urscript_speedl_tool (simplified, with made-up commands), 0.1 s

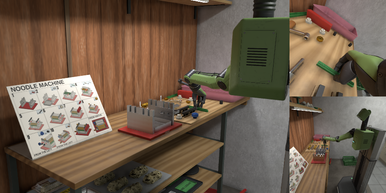R 322 444 1681, -4 100 -5, 70 6 71, 9, tips 15 35 124, 24 59 126, 6 60 125, -10 41 58. Base. Camera 469, 0 22 98, 100 0 0

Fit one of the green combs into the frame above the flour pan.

speedl(in_tool([-0.003, -0.007, -0.135, -0.12, -0.02, 0.01]), a=5)
rq_move(255)
set_thumb([0.000, 0.000, 0.000])
set_index([0.000, 0.000, 0.000])
set_middle([0.000, 0.000, 0.000])
set_ring([0.000, 0.000, 0.000])
set_base([0.000, 0.000, 0.00])
